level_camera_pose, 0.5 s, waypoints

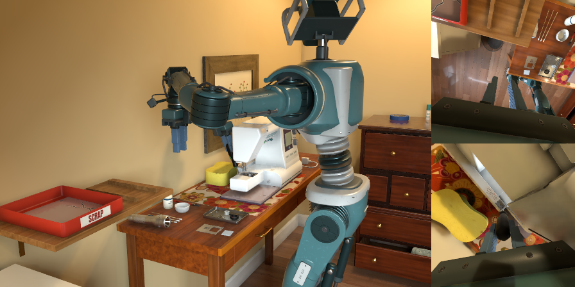R 57 436 1914, 32 95 -1, 54 -19 -82, 25. L -112 287 1286, 0 100 1, 48 0 88, 24. Base. Camera 1382, 0 21 98, 100 2 0
R514609728532595499554481418025 L472572571500600501548500588024 B500500500

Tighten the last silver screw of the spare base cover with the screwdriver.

R514609728532595499594468514000 L472572572500600501548500588025
